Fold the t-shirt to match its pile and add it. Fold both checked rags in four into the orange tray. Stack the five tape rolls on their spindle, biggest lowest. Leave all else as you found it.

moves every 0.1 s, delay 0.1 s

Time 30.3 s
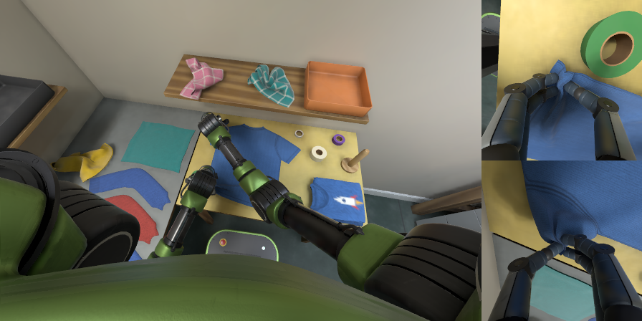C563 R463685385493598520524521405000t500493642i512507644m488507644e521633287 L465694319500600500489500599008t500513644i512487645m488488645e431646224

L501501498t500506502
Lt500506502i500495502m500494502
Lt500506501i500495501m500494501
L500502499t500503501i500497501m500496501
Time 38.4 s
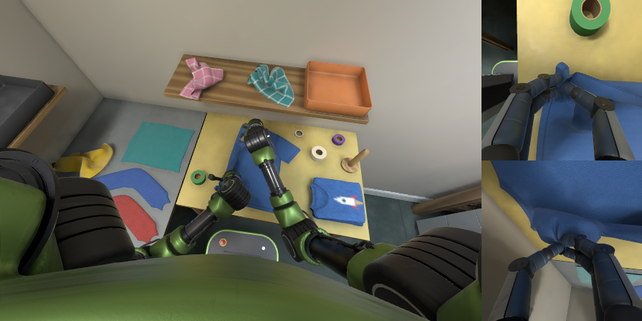C563 R502675378473587541465531411000t500494642i512507644m488507644e545650262 L478685314467594507521500598000t500507642i512494644m488495644e427650241

R477490503504489492500 L491499501499494494500
R476491503504489492500 L491500501499494494500
R476491503504490492500 L491500502499494494500
R476492503504490492500 L491500502499494494500
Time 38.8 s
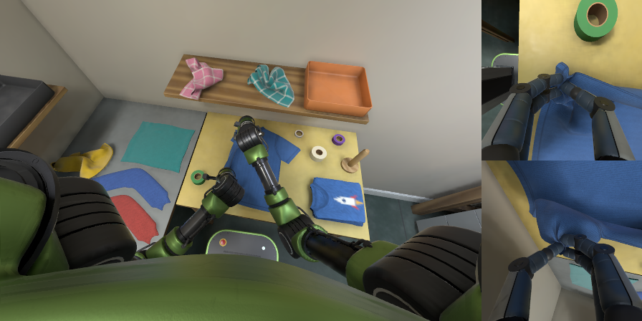C563 R494672379476588542479537410000t500494642i512507644m488507644e542649265 L475685315473596504514500599000t500507642i512494644m488495644e427649238

R476493503503490492500 L492500502500494493500
R476495504503490492500 L492500502500494493500
R476498503502490492500 L492501502500495494500
R476501504500491493500 L492502502500495494500
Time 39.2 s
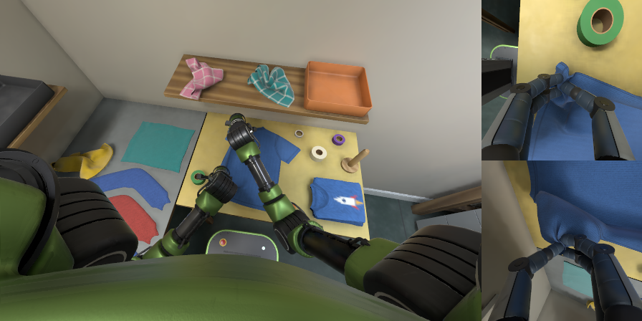C563 R487671381480588542493541409000t500494642i512507644m488507644e539647268 L473685316480598502508500600000t500507642i512494644m488495644e427649234

R476504504499492494500 L492503502500495495500
R477507504498493495500 L492504502500495495500
R478509503498493495500 L493504502500496495500
R478510503498493495500 L493504502500496496500
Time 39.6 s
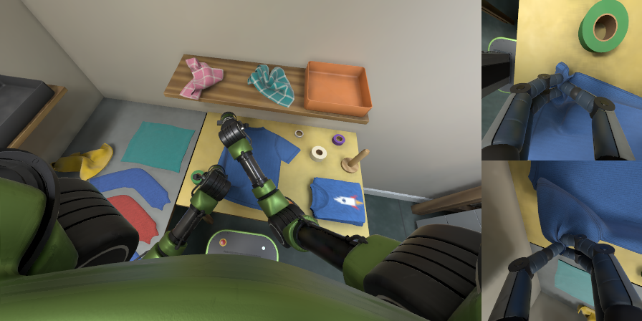C563 R478673382482591538504540408000t500494642i512507644m488507644e535645272 L470687317486599500502500600000t500507642i512494644m488495644e427648231

R479511503498494495500 L494505501500496496500
R480512503498494495500 L494505501500496496500
R480513502497494495500 L495505501500497496500
R480514502495493495500 L495505501501497496500
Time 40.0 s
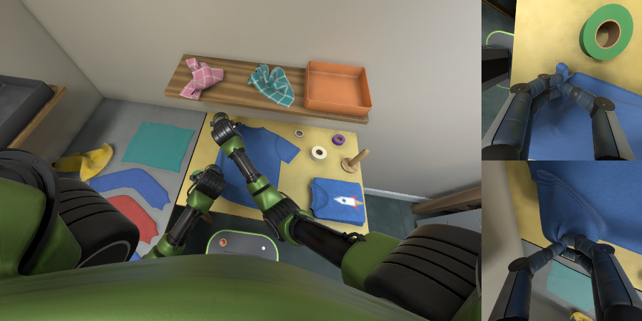C563 R472677383485592535512537408000t500494642i512507644m488507644e531642276 L468688318490600500498500600000t500507642i512494644m488495644e428647229

R481515502493494495500 L495504500501497496500
R482515503492495495500 L496504500
R483516502491495495500 L497503500500498497500
R483517502491495495500 L497503500500499497500
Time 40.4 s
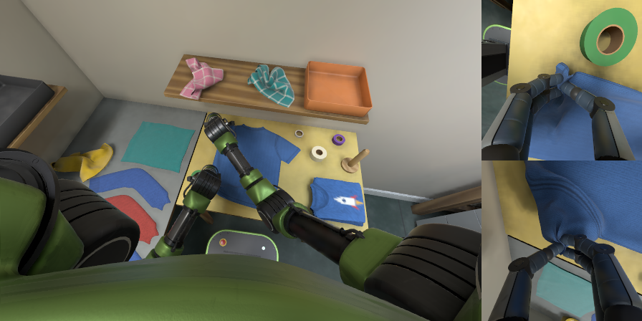C563 R466682384489596526520528406000t500494642i512507644m488507644e525638282 L467690318494600500496500600000t500507642i512494644m488495644e429647226

R484518502490495495500 L497503499500499497500
R484518502490495494500 L497503499500499497500
R486516501489495494500i500488495 L498503499500499497500
R488514501489495494500 L498504499501498497500
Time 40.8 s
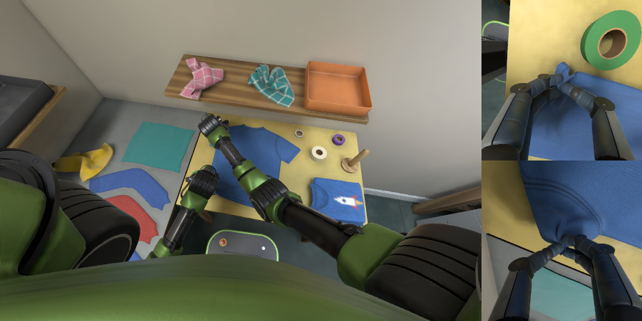C563 R461689385494599515526516405000t500494642i512507644m488507644e519630290 L466691318498600500494500600000t500507642i512494644m488495644e430646224

R490512501489496495500 L499505499
R492510501490497495500 L499505500
R494507501492498497500 L499505500
R497503501494498498500 L500504500500500500500
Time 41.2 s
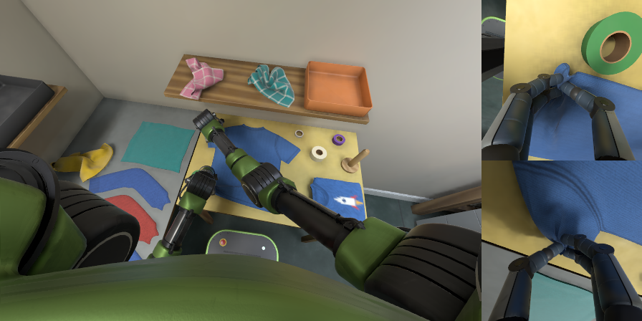C563 R459696384499600503532503405000t500494642i512507644m488507644e515624298 L467696318500600501492499600000t500507642i512494644m488495644e432650222

hold
hold
hold
hold
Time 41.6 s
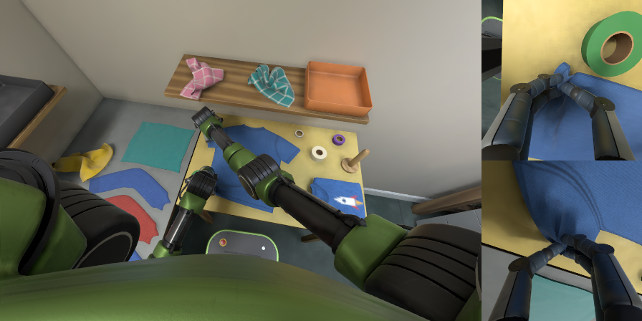C563 R458697385500600500533500405000t500494642i512507644m488507644e514621300 L467697318500600500492500600000t500507642i512494644m488495644e433650222

hold
R500500499
R500501499 L501501499
R501502499 L501502499
R501502499t500514493 Lt500484492
Rt500509496i500492497m500493498 L500502499t500490495i500508497m500507497
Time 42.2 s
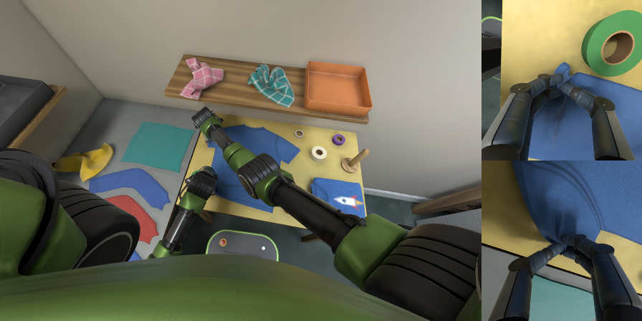C563 R458694385500600500532500405000t500494642i512507644m488507644e512617300 L465694318500600500493499600000t500507642i512494644m488495644e430646223

Rt500499501i500500501m500500501 Lt500499500i500499500m500499500
Rt500492503i500505502m500505502 Lt500507503i500493502m500493502
Rt500491504i500506502m500506502 Lt500508503i500492502m500492502
Rt500491503i500507502m500507502 Lt500509503i500492502m500492502
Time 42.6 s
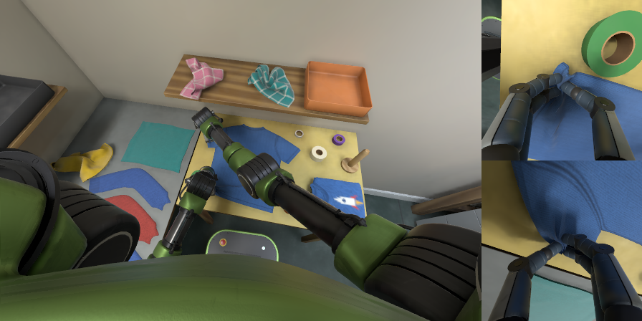C563 R457694386500600500532500405004t500489644i512509646m488510645e512617301 L465694319500600501493499600002t500510644i512491645m488491645e430646223

Rt500492502i500508501m500508502 L501501498t500510502i500491502m500490502
Rt500493501i500508501m500507501 Lt500509502i500492502m500491502
Rt500492501i500508501m500508501 Lt500510502i500491502m500490502
Ri500507501m500507501 L501502498t500508502i500492502m500491502
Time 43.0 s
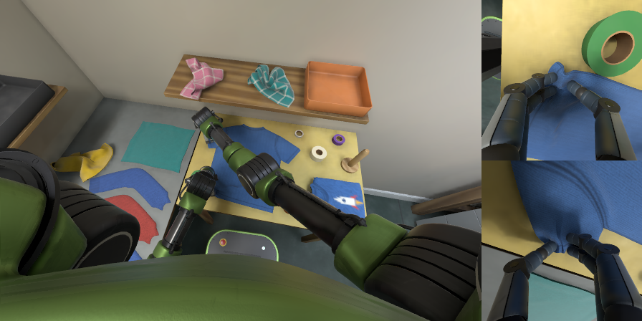C563 R457694386500600500532500405018t500482646i512517647m488516646e512617301 L465693319500600501493499600017t500518646i512484646m488484646e430646223

Rt500493501i500507501m500507501 L500502497t500509501i500491501m500490501
Rm500506501 Li500492501
Rt500495500i500506500m500506500 L500503497t500508500i500491501m500491501
Rt500496500m500505500
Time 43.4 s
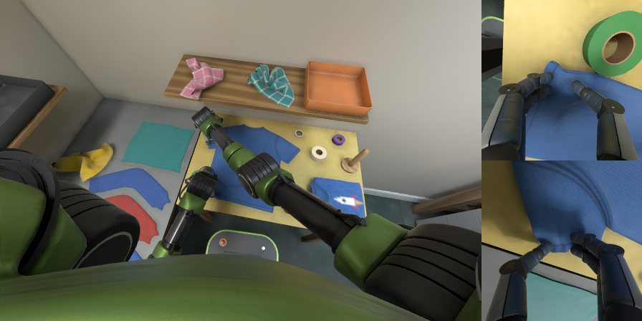C563 R457693386500600500532500405028t500476646i512522647m488522647e512617301 L465693318500600501493499600030t500525646i512478647m488477647e430646223

Rt500495500i500506500m500506500 L501503497t500506500i500492501m500492501
hold
Rt500496500i500505500m500505500 Lt500505499i500491500m500491500
L500503497
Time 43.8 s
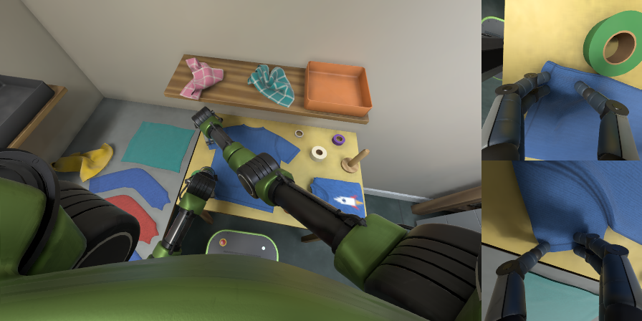C563 R457693386500600500532500405036t500473646i512526647m488526646e512617301 L466693318500600501493499600038t500529646i512474647m488474646e429646223

Rt500503499i500499500m500499500 Lt500503500
Rt500508498i500494499m500494499 L500502497t500497500i500502500m500502500
Rt500515496i500489498m500489498 Lt500486497i500511498m500511498
Rt500517494i500486496m500486496 Lt500478493i500518496m500517496
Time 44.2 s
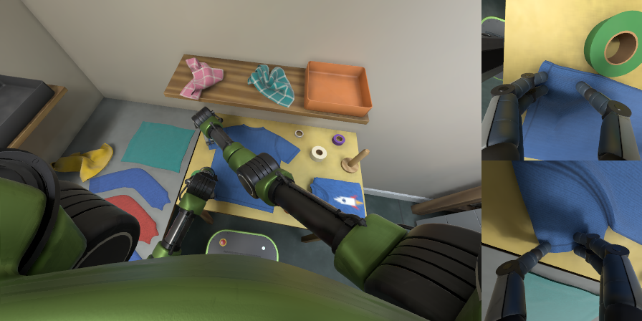C563 R457694386500600500532500405026t500479644i512522646m488522646e512617301 L465694317500600500493500600036t500527645i512473646m488474646e429646222

Rt500512496i500490498m500490498 Lt500480493i500517496m500516496
Rt500502499i500498499m500497499 Lt500491498i500509499m500509499
Rt500490503i500507502m500507502 L501500498t500500502i500502501m500503501
Rt500484505i500512503m500512503 Lt500504504i500498502m500499502
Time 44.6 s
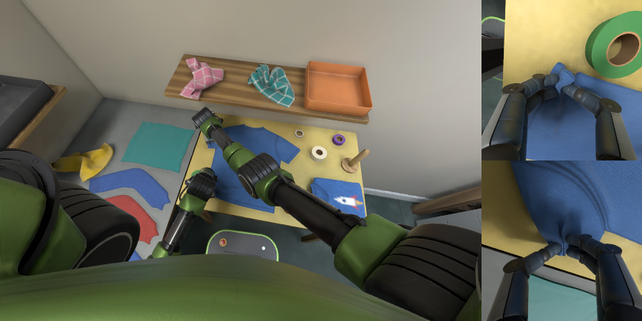C563 R458698385500600500533500405010t500487641i512515644m488515644e514620300 L467698316500600500492500600006t500511640i512488643m488488643e432649221

Rt500486504m500511503 Lt500504503i500498502m500498502
Ri500509502m500510502 Lt500504503i500498502
Rt500495502i500507502m500507502 Li500498502m500498502
Rt500496501m500506501 Lt500503502m500498502
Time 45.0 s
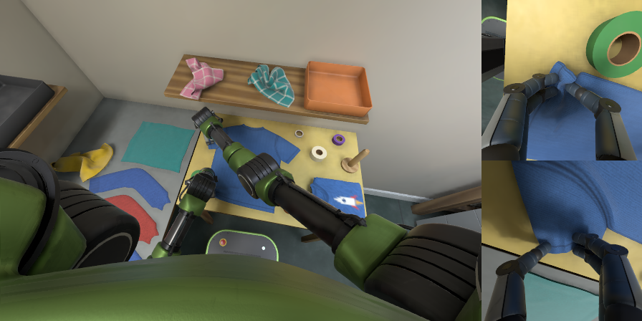C563 R457694386500600500532500405035t500474645i512526646m488526646e512617301 L465694317500600501493499600011t500515644i512487645m488487645e429645222

Rt500495501i500507501m500507501 Li500498501
Lt500505501i500494501m500494501
Rt500496500 L501501498t500511501i500488501m500488501
Lt500514501i500485501m500484501
Lt500513501i500486501m500485501
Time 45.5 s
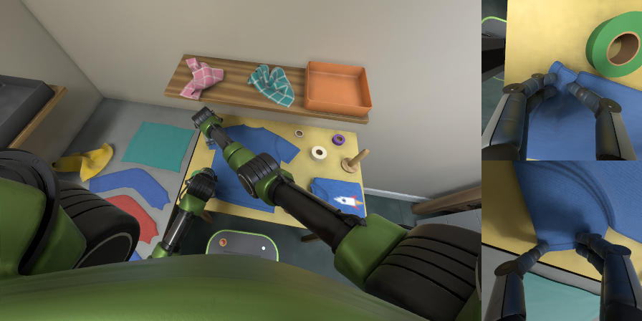C563 R457693386500600500532500405041t500471646i512529647m488529647e512616301 L466694317500600501493499600021t500520645i512481645m488482646e429645222

Rm500502501 Lt500511501i500488501m500487501
Rt500503500i500499500m500499500 Lt500508501i500491501m500490501
Rt500508498i500494499m500494499 Lt500507500i500492501m500491501
Rt500513497i500490498m500491498
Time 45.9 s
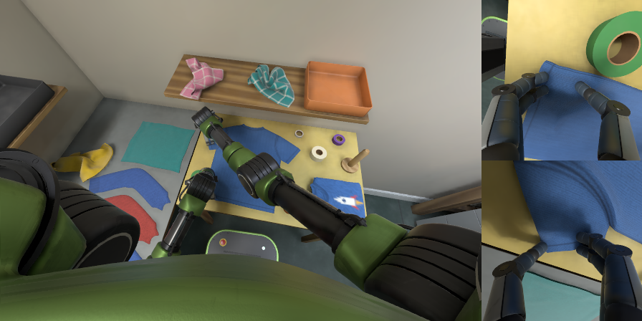C563 R457694386500600500532500405040t500472645i512529646m488529646e512616301 L466693317500600501493499600043t500531645i512471646m488471646e429645222

Rt500512497i500490498m500490498 Lt500505500i500494501
R501501499t500507498m500494499 Lt500505500i500493501m500493501
Rt500500501i500499500m500499500 L500502498
Rt500492502i500506501m500505501 Lt500499500i500499500m500500501
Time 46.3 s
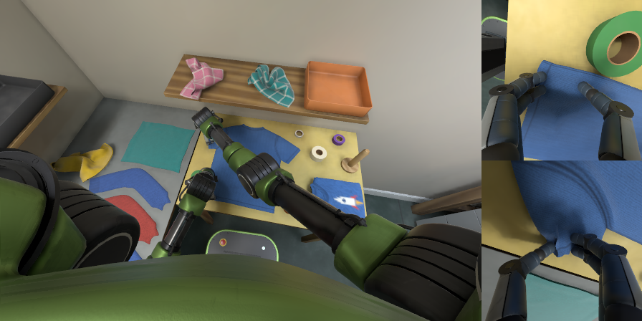C563 R458694386500600500532500405021t500482643i512520645m488521645e512617301 L466693317500600500493500600051t500536645i512467646m488467646e429645222

Rt500488503i500509502m500509502 Lt500492499i500505500m500506500
Rt500489502i500510502m500509502 Lt500484497i500511498m500511498
Rt500492501i500509502m500509502 Lt500481495i500515497m500515497
Rt500495500i500507501m500507501 Lt500488497i500511498m500511498
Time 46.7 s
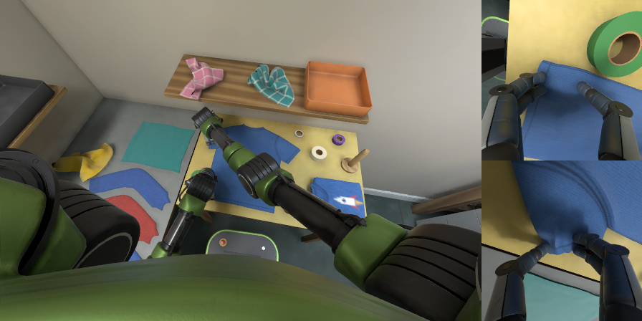C563 R457694386500600500532500405040t500470645i512527646m488527646e512617301 L465694316500600500493500600030t500523643i512476645m488476645e429645222

Rt500498500i500506501m500506501 Lt500496500i500506500m500506500
Rt500501500i500505501 Lt500501502i500501501m500501501
Rt500501500 Lt500503503i500499502
Rt500502500i500499500m500499500 Lt500503502m500499502
Rt500505499i500495499m500495499
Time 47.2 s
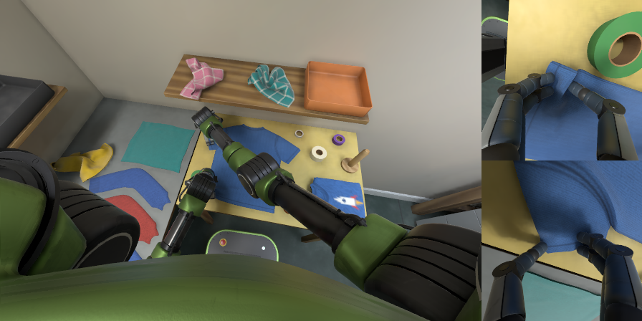C563 R457694386500600500532500405044t500469645i512531647m488531647e512616301 L465694317500600500493500600021t500520644i512481645m488481645e429645222

Rt500506499i500494499m500494499 Lt500502501
hold
Rt500502500 Lt500502501i500498501m500498501
hold
Ri500499501m500499501
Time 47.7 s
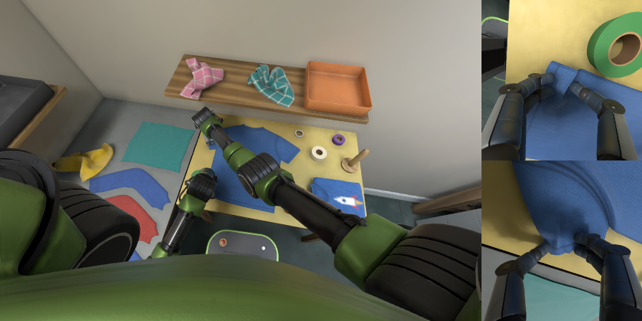C563 R457694386500600500532500405033t500475645i512525646m488526646e512616301 L465694317500600500493499600023t500521645i512481645m488481646e429645222

R501500499501500500500t500499501i500500501 L501501499t500502501i500498501
R501498499503500500500m500500501 L501498499t500505501i500495501m500495501
R501494498505501501500t500499500 L501495499t500507501i500492501m500492501
R502489497508502502500t500498500i500501500m500501500 L501489499499499500500t500508501i500490501m500490501
R507484494510505503500t500497500i500502500m500502500 L501484499499498500500i500493500
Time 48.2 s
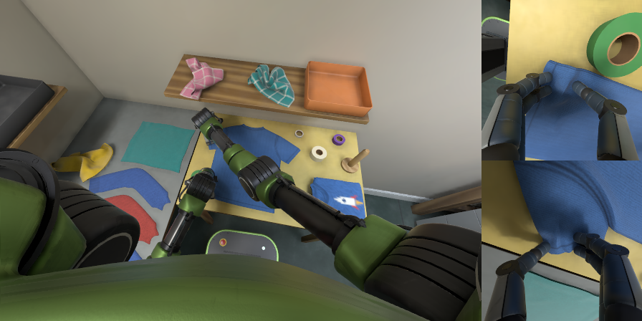C563 R458693385499600504531504405035t500474645i512526646m488526646e513621298 L465692317500600500493500600035t500527646i512475646m488475646e429645222

R519482487510509502500t500497500i500503500m500503500 L501482499500496500500t500503500i500496500m500496500
R531484479508512502500m500502500 L501484499500495500500t500501500i500499500m500499500
R539486473506513501500 L501486499500495500500
R543488471505512501500 L501488499500495500500t500499500i500501500m500501500
